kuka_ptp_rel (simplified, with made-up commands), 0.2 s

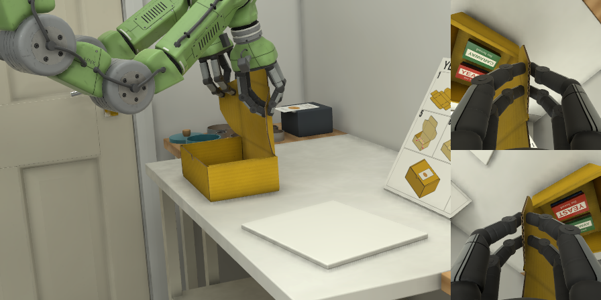R joints -17 13 33 80 123 144 -6, 579 -45 192, 25 8 -96, -81 56 -17, 0, tips 19 -7 146, 18 6 146, -18 7 146, -18 -6 146. L joints 6 1 56 64 135 137 -24, 587 225 193, 25 -8 -97, 84 52 17, 0, tips 18 7 146, 18 -6 146, -18 -7 146, -18 6 146. Torso joints 801. Base. Camera 10 -1473 467, 30 92 -23, 94 -33 -7

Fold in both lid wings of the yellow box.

R: PTP_REL {A1 0.06, A2 -2.00, A3 -1.13, A4 4.50, A5 -1.96, A6 1.64, A7 13.52}
L: PTP_REL {A1 -2.68, A2 -2.80, A3 -1.26, A4 5.88, A5 -2.41, A6 1.44, A7 16.68}
